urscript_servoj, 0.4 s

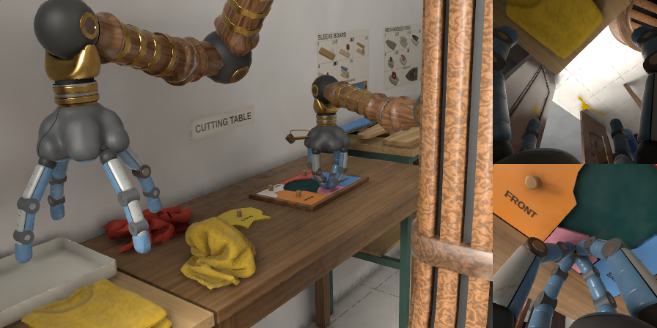R joints 36 -5 -16 103 -1 -98 70, 477 -376 36, 0 0 -100, -1 -100 0, 8, tips 0 -14 178, 15 0 178, 0 14 178, -13 -1 179. L joints -28 50 111 133 -47 -104 -17, 302 516 241, 0 0 -100, 0 -100 0, 195, tips 0 110 179, 110 0 179, 0 -110 179, -110 0 179. Torso joints 524. Base. Camera -351 898 514, 65 -72 -26, -75 -66 -6
servoj([0.6349, -0.0912, -0.2795, 1.8003, -0.0247, -1.7112, 1.2221]) # right
rq_move(244) # right
set_thumb([0.000, -0.014, 0.178]) # right
set_index([0.015, 0.000, 0.178]) # right
set_middle([0.000, 0.014, 0.178]) # right
set_ring([-0.013, -0.001, 0.179]) # right
servoj([-0.4913, 0.8737, 1.9381, 2.3259, -0.8277, -1.8114, -0.3040]) # left
rq_move(0) # left
set_thumb([0.000, 0.110, 0.179]) # left
set_index([0.110, 0.000, 0.179]) # left
set_middle([0.000, -0.110, 0.179]) # left
set_ring([-0.110, 0.000, 0.179]) # left
set_torso([0.524])
set_base([0.000, 0.000, 0.0000])

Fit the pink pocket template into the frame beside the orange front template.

rq_move(238) # right
set_thumb([0.000, -0.017, 0.177]) # right
set_index([0.019, 0.000, 0.178]) # right
set_middle([0.001, 0.017, 0.178]) # right
set_ring([-0.016, -0.001, 0.178]) # right
